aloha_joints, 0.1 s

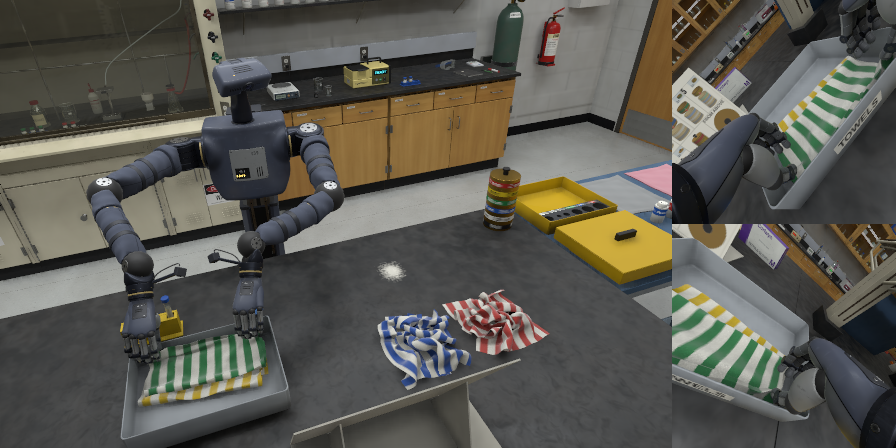R joints 93 37 -111 68 -110 38 -136, 739 -264 78, 10 0 -99, 99 4 10, 26, tips 15 26 124, 21 67 125, 4 67 125, -12 67 121, -28 69 109. L joints 78 6 -83 62 44 -59 52, 707 -39 75, 10 -2 -100, -97 21 -10, 25, tips 15 -27 124, 21 -67 125, 4 -67 125, -13 -68 122, -27 -69 109. Torso joints 727. Base. Camera 1571 98 899, -84 12 -52, 17 98 -5
[1.357, 0.113, -1.449, 1.076, 0.775, -1.035, 0.906, 0.26, 0.015, -0.027, 0.124, 0.021, -0.067, 0.125, 0.004, -0.067, 0.125, -0.013, -0.068, 0.122, -0.027, -0.069, 0.109, 1.627, 0.648, -1.934, 1.182, -1.922, 0.661, -2.368, 0.27, 0.015, 0.026, 0.124, 0.021, 0.067, 0.125, 0.004, 0.067, 0.125, -0.012, 0.067, 0.121, -0.028, 0.069, 0.109, 0.727, 0.000, 0.000, 0.000]

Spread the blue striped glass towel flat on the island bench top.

[1.379, 0.117, -1.433, 1.085, 0.793, -1.059, 0.890, 0.26, 0.015, -0.027, 0.124, 0.021, -0.067, 0.125, 0.004, -0.066, 0.125, -0.013, -0.068, 0.122, -0.027, -0.069, 0.109, 1.651, 0.656, -1.923, 1.191, -1.891, 0.682, -2.404, 0.27, 0.015, 0.026, 0.124, 0.021, 0.067, 0.125, 0.004, 0.067, 0.125, -0.013, 0.067, 0.121, -0.028, 0.069, 0.109, 0.727, 0.000, 0.000, 0.000]
